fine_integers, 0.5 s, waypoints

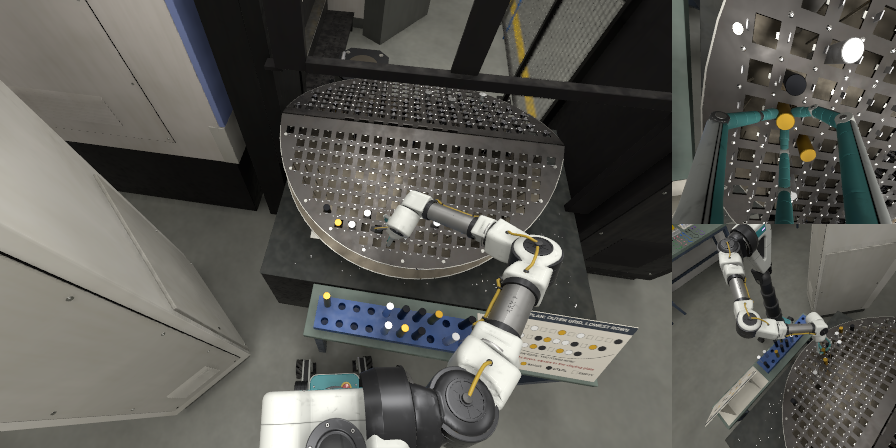R 615 -251 240, 37 -8 -92, 82 -44 37, 20, tips 0 -16 198, 15 9 199, -14 9 199. Base. Camera 44 -13 1366, 48 -1 -88, -4 -100 -1
61495,-25134,24036,24295,14775,4056,2047,0,-1576,19771,1539,924,19857,-1366,869,19871,0,0,0

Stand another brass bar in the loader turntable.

61166,-25029,24842,24261,14769,4103,2358,0,-1704,19774,1658,989,19865,-1487,890,19881,-1,9,2
